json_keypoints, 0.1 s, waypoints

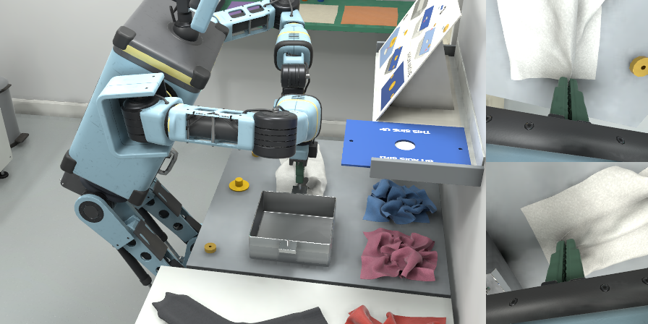R 430 -61 40, 0 0 -100, 7 100 0, 2. L 393 150 43, -1 0 -100, -100 -1 1, 2. Base. Camera 498 -1561 1041, -13 84 -53, 99 13 -2
{"right": {"points": [429.6, -60.4, 160.1, 429.3, -71.7, 40.1, 430.8, -49.8, 40.1]}, "left": {"points": [393.5, 150.8, 163.4, 381.8, 150.4, 43.4, 403.7, 150.6, 43.3]}, "base": [0.0, 0.0, 0.000]}

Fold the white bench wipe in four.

{"right": {"points": [427.0, -60.5, 156.2, 426.3, -72.6, 36.2, 428.3, -49.0, 36.1]}, "left": {"points": [389.6, 150.4, 155.8, 378.8, 150.2, 35.9, 398.8, 150.4, 35.8]}, "base": [0.0, -0.3, 0.000]}
